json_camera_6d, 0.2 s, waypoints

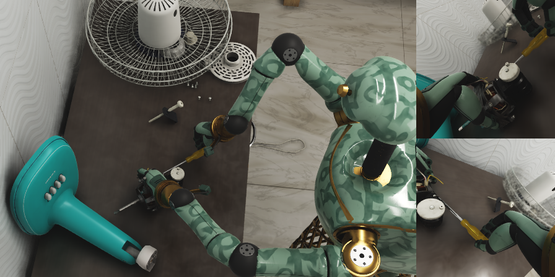R -11 29 1793, -4 68 73, -59 -61 53, 10, tips 14 27 105, 18 50 106, 4 49 105. L -134 127 1735, -15 39 91, 60 77 -23, 71, tips 3 0 103, 19 -84 106, 4 -81 105. Camera 1615, 3 -50 -86
{"right": {"position": [-0.011, 0.029, 1.793], "rotation": [-0.803, 0.412, -0.431, -0.595, -0.607, 0.527], "gripper": 0.010, "thumb": [0.014, 0.027, 0.105], "index": [0.018, 0.050, 0.106], "middle": [0.004, 0.049, 0.105]}, "left": {"position": [-0.134, 0.127, 1.735], "rotation": [0.785, -0.510, 0.353, 0.601, 0.766, -0.229], "gripper": 0.071, "thumb": [0.003, 0.000, 0.103], "index": [0.019, -0.084, 0.106], "middle": [0.004, -0.081, 0.105]}}

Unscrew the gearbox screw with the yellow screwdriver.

{"right": {"position": [-0.009, 0.027, 1.795], "rotation": [-0.812, 0.395, -0.430, -0.583, -0.508, 0.634], "gripper": 0.001, "thumb": [0.016, 0.045, 0.097], "index": [0.017, 0.038, 0.101], "middle": [0.004, 0.044, 0.103]}, "left": {"position": [-0.133, 0.129, 1.739], "rotation": [0.789, -0.510, 0.344, 0.597, 0.767, -0.233], "gripper": 0.056, "thumb": [0.015, -0.047, 0.094], "index": [0.017, -0.054, 0.107], "middle": [0.003, -0.064, 0.104]}}
